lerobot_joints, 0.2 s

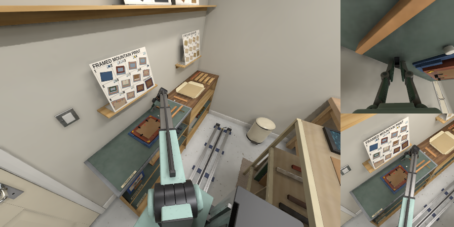R joints 51 83 218 218 33 -92 74, 687 -586 34, 34 46 -82, -81 59 0, 16. Torso joints 664. Base. Head -56 42. Camera 1 100 841, 41 -62 -67, -83 -55 0
{"j1.pos": 50.9, "j2.pos": 82.8, "j3.pos": 218.2, "j4.pos": 218.2, "j5.pos": 33.4, "j6.pos": -92.4, "j7.pos": 73.7, "grip.pos": 17, "t1.pos": 664.0, "forward.pos": 0.0, "left.pos": 0.0, "turn_left.pos": 0.0, "pan.pos": -56.5, "tilt.pos": 42.1}

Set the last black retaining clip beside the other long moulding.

{"j1.pos": 50.9, "j2.pos": 82.8, "j3.pos": 218.2, "j4.pos": 218.1, "j5.pos": 33.4, "j6.pos": -92.3, "j7.pos": 73.7, "grip.pos": 0, "t1.pos": 664.0, "forward.pos": 0.0, "left.pos": 0.1, "turn_left.pos": 0.0, "pan.pos": -56.4, "tilt.pos": 42.1}
